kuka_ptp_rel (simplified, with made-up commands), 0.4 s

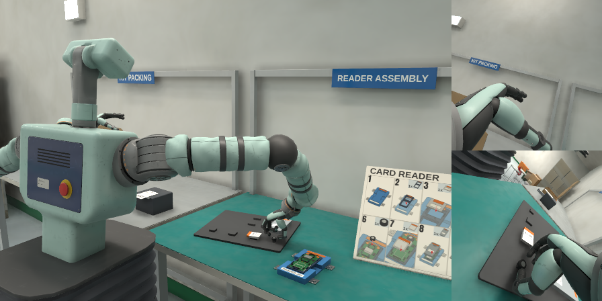R joints 79 76 -106 77 -40 57 63, 484 -362 22, 0 0 -100, 14 99 0, 16, tips 14 20 90, 14 59 91, 5 37 63. L joints -9 67 31 137 51 -29 104, 442 310 375, 62 -76 -23, -76 -49 -44, 81, tips 13 10 103, 18 -89 104, 3 -89 105. Torso joints 237. Base. Camera -609 -870 566, 83 53 -20, 54 -84 -1

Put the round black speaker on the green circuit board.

R: PTP_REL {A1 -1.08, A2 -0.78, A3 0.29, A4 -1.02, A5 0.54, A6 -0.09, A7 -0.79}
R: GRIP(15.7)
